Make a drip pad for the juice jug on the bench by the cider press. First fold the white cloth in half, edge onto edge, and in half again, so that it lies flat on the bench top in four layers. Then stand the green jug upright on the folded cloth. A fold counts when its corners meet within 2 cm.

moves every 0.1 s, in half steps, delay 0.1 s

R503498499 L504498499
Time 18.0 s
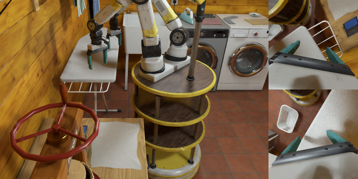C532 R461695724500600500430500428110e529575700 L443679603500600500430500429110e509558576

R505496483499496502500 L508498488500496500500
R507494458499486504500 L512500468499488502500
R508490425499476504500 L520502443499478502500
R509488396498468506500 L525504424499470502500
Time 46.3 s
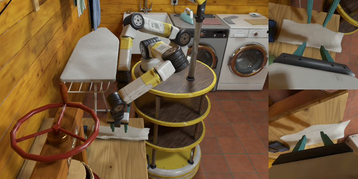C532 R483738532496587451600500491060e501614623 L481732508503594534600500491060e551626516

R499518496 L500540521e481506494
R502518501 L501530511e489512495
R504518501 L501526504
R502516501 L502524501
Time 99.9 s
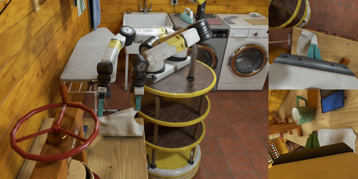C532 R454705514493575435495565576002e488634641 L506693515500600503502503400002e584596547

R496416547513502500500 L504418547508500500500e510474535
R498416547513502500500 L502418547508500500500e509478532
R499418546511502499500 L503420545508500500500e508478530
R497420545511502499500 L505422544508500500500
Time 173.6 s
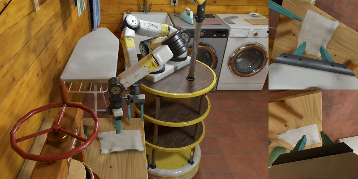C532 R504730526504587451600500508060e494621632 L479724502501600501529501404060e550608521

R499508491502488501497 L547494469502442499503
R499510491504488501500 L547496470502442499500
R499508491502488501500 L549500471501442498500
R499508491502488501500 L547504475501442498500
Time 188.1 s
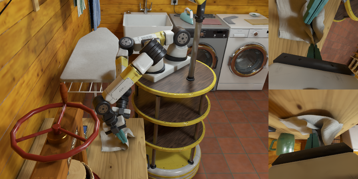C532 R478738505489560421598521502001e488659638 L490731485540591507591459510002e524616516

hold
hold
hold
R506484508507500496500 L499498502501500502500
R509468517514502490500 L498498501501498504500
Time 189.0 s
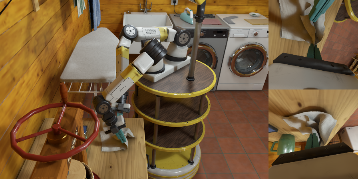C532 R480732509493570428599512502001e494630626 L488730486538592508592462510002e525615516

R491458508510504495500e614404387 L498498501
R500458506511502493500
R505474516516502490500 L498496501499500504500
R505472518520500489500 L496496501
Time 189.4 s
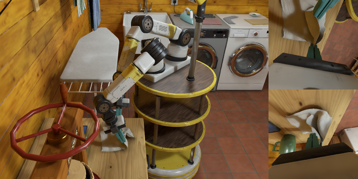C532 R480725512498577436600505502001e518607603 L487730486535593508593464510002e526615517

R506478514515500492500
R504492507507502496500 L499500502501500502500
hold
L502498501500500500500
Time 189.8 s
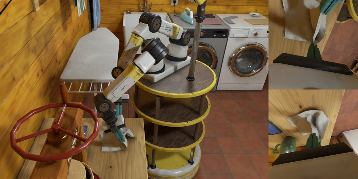C532 R480721514501582443600500502001e525605598 L487730486533594508593466510002e526615517

hold
hold
hold
Re489504507
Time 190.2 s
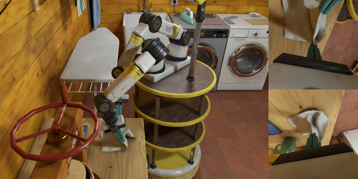C532 R480721514501582443600500502001e525605598 L487730485534594508593466510002e526615517

R502500501e473506521
Re463506531
Re463508531
Re468510528
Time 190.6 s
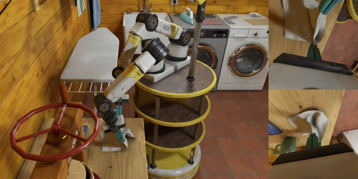C532 R480721514501582443600500502001e520605602 L487730485534594508593466510002e526615517

Re471512527
Re471512525
Re475512521
Re477512520
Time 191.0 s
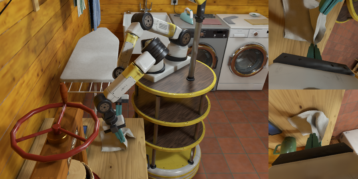C532 R480722514501582443600500502001e513607609 L487730485534594508593466510002e526615517

R498498501495500496500 L498500501499500502500
R487500502481500486500 L487500500500498508500
R478502504471502479500 L479500502498498512500
R473500506465504477500e413594599 L475502501498498512500
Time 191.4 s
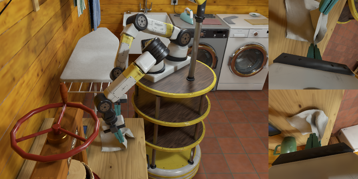C532 R477722514507575434600491501001e501615621 L484730486529595508595470511002e527615517

R472498504470504480500e435592583 L475506501500498515500
R461504505e470558535 L473510500500498515500
R459514504500502500500e496526493 L473512500500498515500
R457522504507506504500 L475512499498498512500
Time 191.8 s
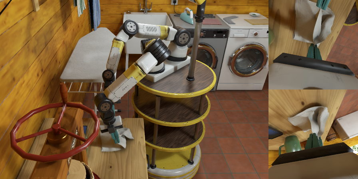C532 R470723515512565425599483501001e493627632 L478732485521598508597479512002e529616516

R459526504509506505500 L481514500499498510500
R463532505511506504500 L481514500499500510500
R465536506513508504500 L484514499500500508500
R469534505513510506500 L488516498
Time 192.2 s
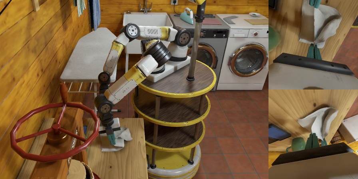C532 R461730515506571430599486495001e495631623 L473736486512599508598487514002e529619515

R502498501500500500500 L502498501
hold
hold
hold
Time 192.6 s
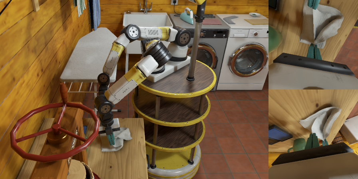C532 R461730515506571430599486495001e495631623 L473736486512599507598487514002e530619515

hold
R499500502501502502500 L502500501
R493508504500508515500 L498504499499500502500
R486518506498516527500e498492508 L494508498500500506500
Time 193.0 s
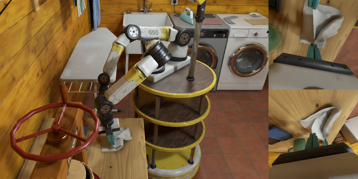C532 R460731515501571430599490492001e495630623 L472736486512599507598487514002e530619515

R483522507499518531500e495502511 L493510496500500508500
R483522509500516527500 L495512494500500508500
R484522512501510517500 L497510495498500506500
R486522512 L500508494499500504500
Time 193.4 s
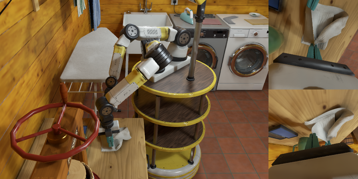C532 R457736515482569430598508482001e493633627 L470739486506599508599493514002e531621514

R486520512 L502508492499500504500
R486520512 L502506492
R488514513
hold
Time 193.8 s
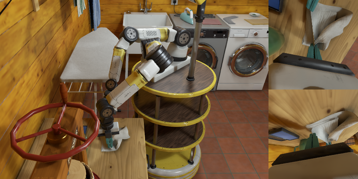C532 R456740515482569429598508482001e493636627 L469741487505600508599494514002e531623514

L507496490
hold
R492502512503504503524
hold
R492502512504502501529
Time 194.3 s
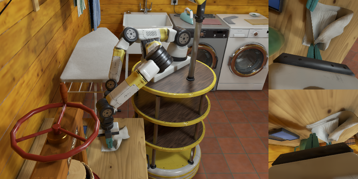C532 R455740515481568429598508482001e493637627 L469741487504600508599494514002e531623514

R492500512
R492494512
R504482501
R506476500500502500503
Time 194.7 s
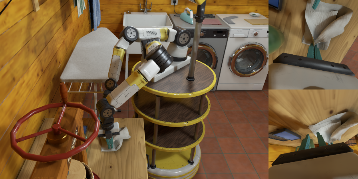C532 R454739517481569430598508481030e493636627 L470741485505600507599494514002e532623514

R520468502500500500500
R534460506499498502503
R546458512499496504500e494472532
R557464513498490506503e485488548
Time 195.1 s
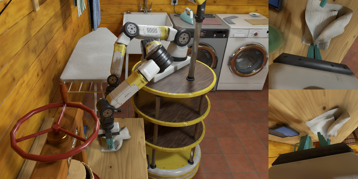C532 R460730518480568430598510482036e493628631 L470741485505600507599494514002e531623514

R568474517495482509500
R576482519493476510500
R574488525492472512500e475546576
R568494531492472512500e478558579
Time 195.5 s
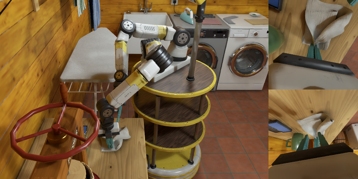C532 R476726523487564424598517498039e487633647 L470741485505600507599494514002e531623514

R559502539490474512500e482560578
R552506541490476512500e488556572
R545508539493478510500e494548561
R536508534495482509500e498538547
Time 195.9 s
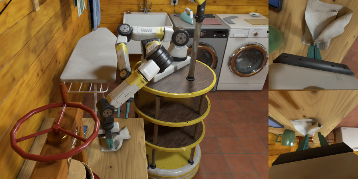C532 R486727530495559420596525512039e485643660 L470741485505600507599494514002e531623514

R521504519496490505500
R508502507
hold
hold
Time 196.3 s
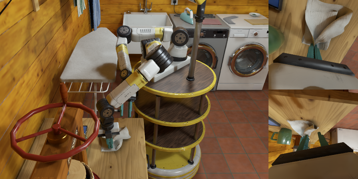C532 R489728534498557418594529518039e485648667 L470741485505600507599494514002e531623514

R494522498499502498497
R487542496497504495495e501558502
R486544491497506495500
R491534489
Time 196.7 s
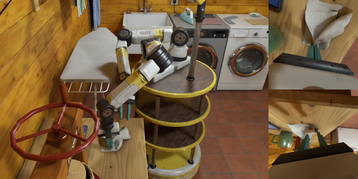C532 R487735533498556417595526515034e485658668 L470741485505600507599494514002e531623514

R497524482
R499518477
R501516475
R501516477
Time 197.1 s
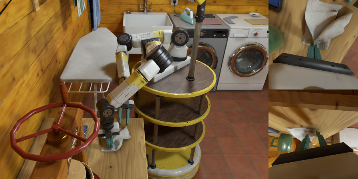C532 R486740528498556417596526515034e485662663 L470741485505600507599494514002e531623514

R501514477
R503514478
R500508485
hold
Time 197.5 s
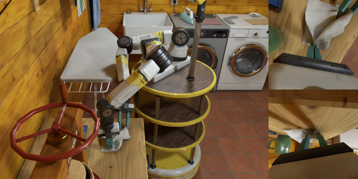C532 R486743524497556417595526515034e486665658 L470741485505600507599494514002e531623514

hold
hold
R502500501500500500466
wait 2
R504498501
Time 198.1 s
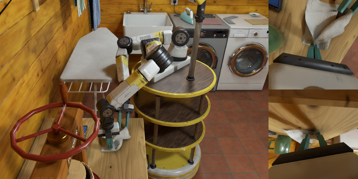C532 R486743524497556417596526514017e486665658 L470741485505600507599494514002e531623514

hold
hold
R500494500501504496500
R496484501501510490500
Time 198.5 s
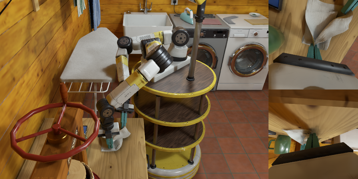C532 R486743524497556417596525514002e486665658 L470741485505600507599494514002e531623514

R491478503502514486500
R486480506503516484500
R482488505501514484500
R478494504501514484500
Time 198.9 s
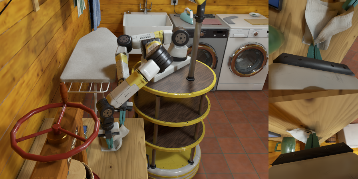C532 R483739524495558419599515504002e486662659 L470741485505600507599494514002e531623514

R480498502502510488500
hold
hold
R502498501500502500500
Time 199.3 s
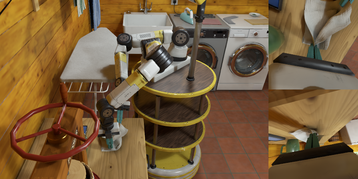C532 R480739525494559419600508499002e485659658 L470741485505600507599494514002e531623514

hold
hold
L502498501500500500533
hold
hold
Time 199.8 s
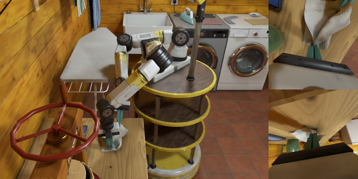C532 R479739525494559419600508498002e485660659 L470741485505600507599494514002e531623514

hold
hold
hold
L493496502500500508500
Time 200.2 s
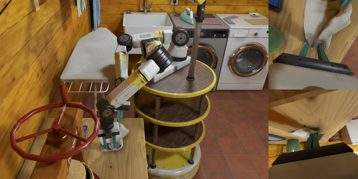C532 R479739525494559419600508498002e485660659 L470741485505600507599494514035e531623514

L476490503500500521500
L466484502499500529500
L462482501499500529500
L464476501500500527500
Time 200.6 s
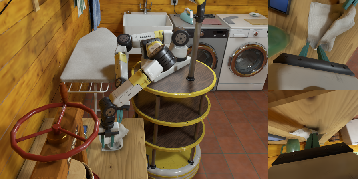C532 R480739525494559419600508498002e485660659 L464739486489599507599510514035e539623514

L470470501499500525500
L487462502
L510452503501500498500
L524446503502500488500
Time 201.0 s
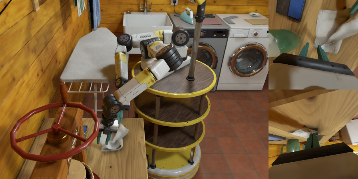C532 R479739525494559419600508498002e485660659 L459732486477597506597522514035e544620516

L528448504500500485500
L520462504501500490500
L510484501
L504496499
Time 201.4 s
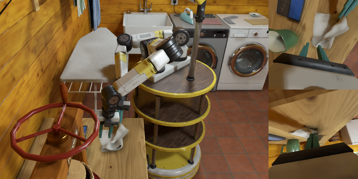C532 R479739525494559419600508498002e485660659 L464722487485599507598514514035e543613518

hold
hold
L498502512498518499503
L494508525494538498507
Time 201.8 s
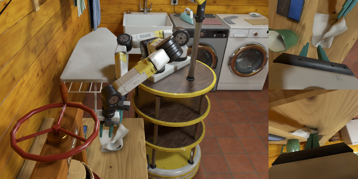C532 R479739525494559419600508498002e485660659 L464722486485599507598514514035e543613518

L491510535493554496500
L490512541493566496512
L488512545492572498500e486518491
L488512545492572498504e485516493
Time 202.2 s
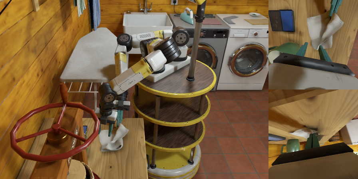C532 R479739525494559419600508498002e485660659 L461725495491599507594511468047e540615517

L488512545490572497500e479512494
L488514545491572495505
L489514543493572496500
L490516541492570498500
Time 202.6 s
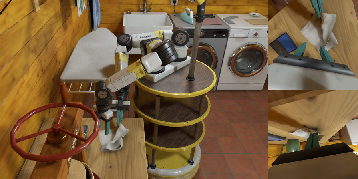C532 R479739525494559419600508498002e485660659 L458728504497600504563505423056e535617516

L491524537492562498500
L494534534495552496500
L497546530497542497500
L501554525496534499500
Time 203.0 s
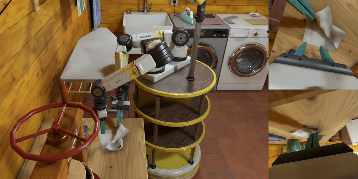C532 R479739525494559419600508498002e485660659 L456735512500600500524500403056e530621514

L503548518498524501500
L501536511498516499500
L502530507
L501524502
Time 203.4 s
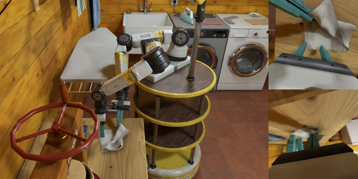C532 R479739525494559419600508498002e485660659 L456744516501600498508498400056e528625513

L502512499
L502502499
hold
hold
L502496499
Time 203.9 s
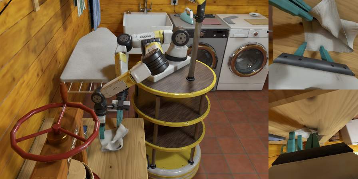C532 R479739525494559419600508498002e485660659 L456747516501600498507498400057e527627513

L501488498
L494490498499494502500
L488496498499490502500
L490506497500492500500e490516497
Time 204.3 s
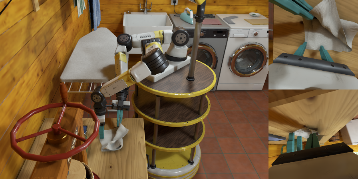C532 R479739525494559419600508498002e485660659 L454746516500600498511498401056e526627513

L498510499e495518496
L502508501
L502502501499500502496
L501502502
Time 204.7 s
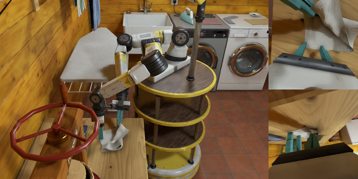C532 R480739525494559419600508498002e485660659 L454747515501600498512498401056e526629513

L501502504500500500490
L502502507
L502502507500500500495
L501502509
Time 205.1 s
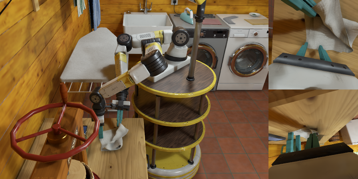C532 R479739525494559419600508498002e485660659 L453747516501600498512498401042e525628513

L501502509500500500494
L501502509
L502502507500500500495
L502502507
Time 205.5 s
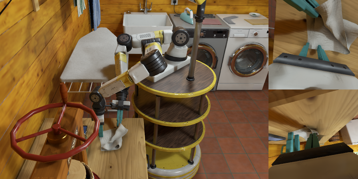C532 R479739525494559419600508498002e485660659 L453747518501600498512498401031e525628513

L502502507499500502494
L501502509
L501502509
hold
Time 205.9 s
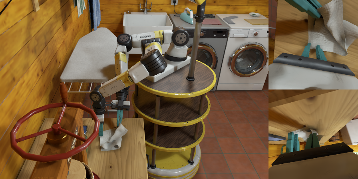C532 R479739525494559419600508498002e485660659 L453747519500600497513497401025e525628513

hold
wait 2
L501484502
L502464501500500500503
L508452488500498500500
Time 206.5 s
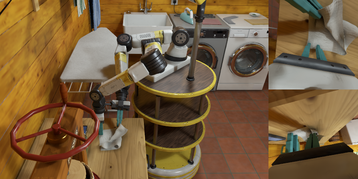C532 R479739525494559419600508498002e485660659 L453745519500600498513498401025e525627513

L513448473502494501508
L520440456502490501500
L523432444502488501513
L524430443502488501500
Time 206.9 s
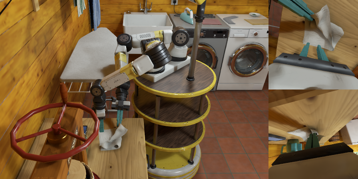C532 R479739525494559419600508498002e485660659 L456733512500600498518498402038e530619515

L524432443502488499500
L521442452502488501500
L517454464502492501500
L510474480500496500500
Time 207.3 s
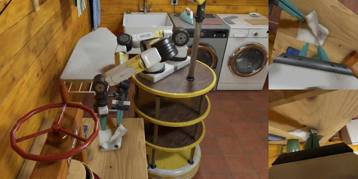C532 R479739525494559419600508498002e485660659 L461718500500600500527500404038e538612518

L504492493500498500503
hold
hold
hold
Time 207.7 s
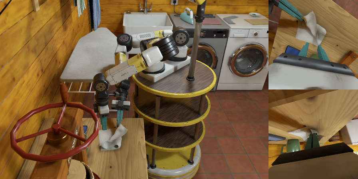C532 R479739525494559419600508498002e485660659 L461717499500600500528500404041e538611518

hold
hold
L492514519498498499500e491512495
L484530539498494499500e480514492
L477544556498492501500
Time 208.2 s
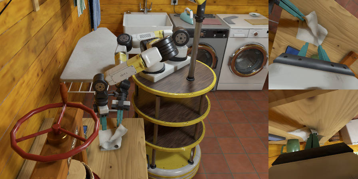C532 R479739525494559419600508498002e485660659 L460720502501600500529499404041e538612518

L474552563498492501500
L475556561498492501500
L480556552498492499500
L491558537
